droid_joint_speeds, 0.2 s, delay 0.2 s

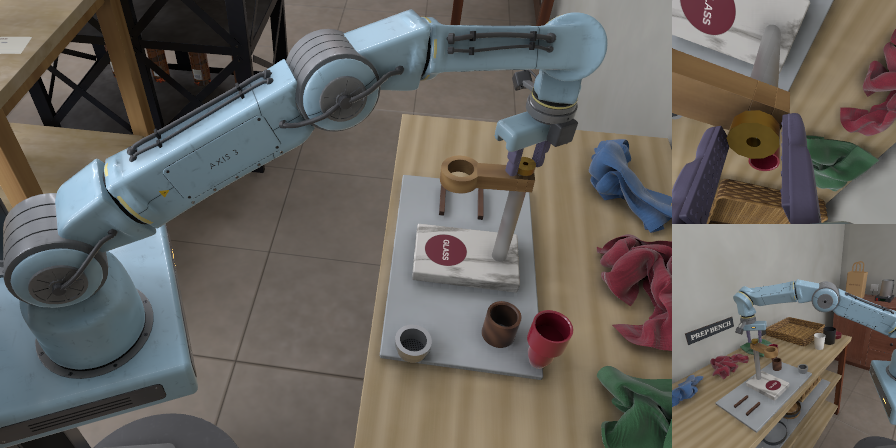R joints -2 60 -7 39 -23 98 50, 757 1 259, 0 0 -100, 99 13 0, 38. Torso joints 585. Base. Camera 243 -598 890, 21 65 -73, 95 -31 -1

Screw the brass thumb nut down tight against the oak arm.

[0.09, -0.17, 0.38, 0.36, -0.21, -0.27, -1.81, 0.47, 0.000, 0.000, 0.000, 0.00]
